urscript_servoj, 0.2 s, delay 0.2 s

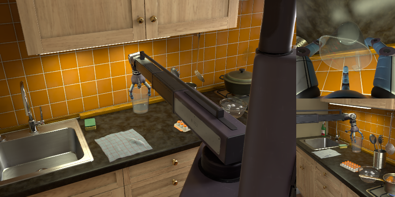R joints 48 230 249 -8 -79 -47, 669 -741 176, 3 -22 -97, 100 -1 3, 112, tips 0 -62 146, 54 30 147, -58 34 147. Torso joints 846. Camera -28 785 900, 35 -84 -42, -93 -37 -4
servoj([0.8416, 0.230, 0.249, -0.1320, -1.3839, -0.8126])
rq_move(54)
set_thumb([0.000, -0.062, 0.146])
set_index([0.054, 0.030, 0.147])
set_middle([-0.058, 0.034, 0.147])
set_torso([0.846])

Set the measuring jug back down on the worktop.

servoj([0.8411, 0.230, 0.249, -0.1338, -1.3850, -0.8032])
rq_move(81)
set_thumb([0.000, -0.033, 0.144])
set_index([0.014, 0.007, 0.139])
set_middle([-0.020, 0.012, 0.144])
set_torso([0.801])
